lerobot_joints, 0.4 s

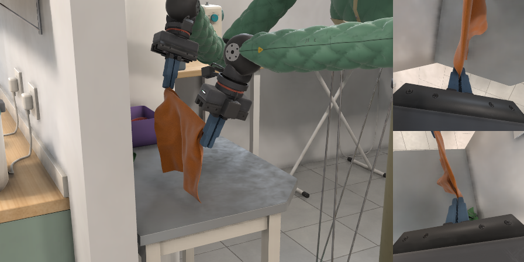R joints 37 18 -48 111 39 -89 -44, 714 83 255, 29 37 -88, 91 17 38, 2. L joints 48 62 -72 119 48 -64 -22, 679 300 167, 36 -12 -92, -92 -16 -34, 3. Torso joints 891. Base. Camera 1019 1442 560, -25 -92 -30, -96 27 -2
{"right_j1.pos": 36.5, "right_j2.pos": 18.0, "right_j3.pos": -48.4, "right_j4.pos": 110.7, "right_j5.pos": 38.7, "right_j6.pos": -89.5, "right_j7.pos": -44.2, "right_grip.pos": 2, "left_j1.pos": 47.7, "left_j2.pos": 62.3, "left_j3.pos": -72.5, "left_j4.pos": 118.5, "left_j5.pos": 47.9, "left_j6.pos": -63.6, "left_j7.pos": -21.7, "left_grip.pos": 3, "t1.pos": 891.1, "forward.pos": 0.0, "left.pos": 0.0, "turn_left.pos": 0.0}

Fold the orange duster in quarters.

{"right_j1.pos": 36.7, "right_j2.pos": 18.1, "right_j3.pos": -48.4, "right_j4.pos": 110.8, "right_j5.pos": 38.4, "right_j6.pos": -89.8, "right_j7.pos": -43.9, "right_grip.pos": 1, "left_j1.pos": 47.7, "left_j2.pos": 62.5, "left_j3.pos": -72.5, "left_j4.pos": 118.5, "left_j5.pos": 47.9, "left_j6.pos": -63.8, "left_j7.pos": -21.7, "left_grip.pos": 5, "t1.pos": 891.1, "forward.pos": 0.0, "left.pos": 0.0, "turn_left.pos": 0.0}
